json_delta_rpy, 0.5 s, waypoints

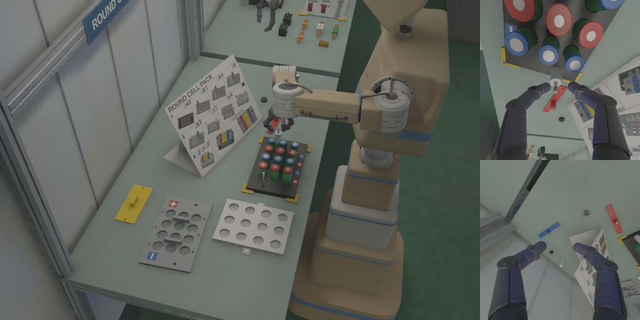R 533 -358 333, 24 0 -97, -68 72 -17, 44, tips 0 -30 146, 0 30 147. L 383 -2 104, 10 -22 -97, 92 39 1, 27, tips 0 21 145, 0 -23 146. Base. Camera 147 1421 1369, 18 -68 -71, -96 -26 0

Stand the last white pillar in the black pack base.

{"right": {"position": {"x": 0.0, "y": 0.1, "z": 0.0}, "thumb": {"thumb_x": 0.0, "thumb_y": -0.2, "thumb_z": 0.0}, "index": {"index_x": 0.0, "index_y": -0.1, "index_z": 0.0}}, "left": {"position": {"x": 18.6, "y": 146.8, "z": 131.8}, "rotation": {"roll": 7.0, "pitch": -4.4, "yaw": 0.8}, "grip": 0.27, "thumb": {"thumb_x": 0.0, "thumb_y": 4.6, "thumb_z": 0.2}, "index": {"index_x": 0.0, "index_y": -1.9, "index_z": -0.1}}}
